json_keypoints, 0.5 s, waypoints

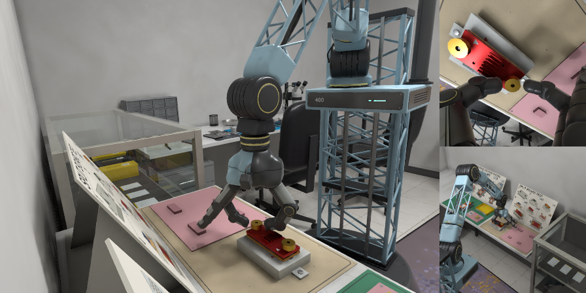R 767 123 41, 1 0 -100, 45 -89 0, 32, tips 0 -28 157, 30 117 164, 0 27 160, -30 119 162. Camera 1173 480 357, -64 -73 -24, -74 67 -6
{"arm": {"points": [765.6, 123.1, 161.0, 755.1, 146.7, 40.9, 778.9, 100.0, 41.1], "thumb": [0.0, -28.4, 157.4], "index": [30.3, 116.5, 164.0], "middle": [0.0, 27.2, 160.1], "ring": [-30.3, 119.3, 161.6]}}

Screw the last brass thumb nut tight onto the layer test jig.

{"arm": {"points": [766.6, 121.6, 161.1, 742.0, 123.5, 40.8, 793.5, 120.0, 41.4], "thumb": [0.0, -28.8, 157.9], "index": [30.3, 124.3, 156.8], "middle": [0.0, 26.2, 160.1], "ring": [-30.3, 124.3, 157.5]}}
